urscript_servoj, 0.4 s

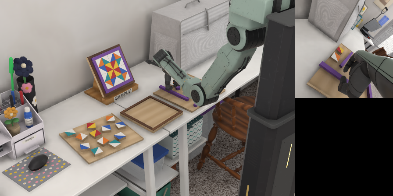R joints 8 24 75 -35 -88 72, 655 -191 41, 0 0 -100, 14 -99 0, 5, tips 22 39 129, 24 74 130, 8 52 87, -13 48 79. Torso joints 624. Base. Camera -896 1241 1283, 66 -54 -53, -63 -78 1
servoj([0.1336, 0.4228, 1.3115, -0.6148, -1.5411, 1.2514])
rq_move(243)
set_thumb([0.022, 0.039, 0.129])
set_index([0.024, 0.074, 0.130])
set_middle([0.008, 0.052, 0.087])
set_ring([-0.013, 0.048, 0.079])
set_torso([0.624])
set_base([0.000, 0.000, 0.0000])

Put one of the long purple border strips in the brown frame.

servoj([0.1338, 0.4272, 1.2791, -0.6164, -1.5196, 1.2733])
rq_move(238)
set_thumb([0.022, 0.037, 0.130])
set_index([0.023, 0.075, 0.130])
set_middle([0.008, 0.052, 0.089])
set_ring([-0.014, 0.049, 0.080])
set_base([0.000, 0.000, -0.0001])
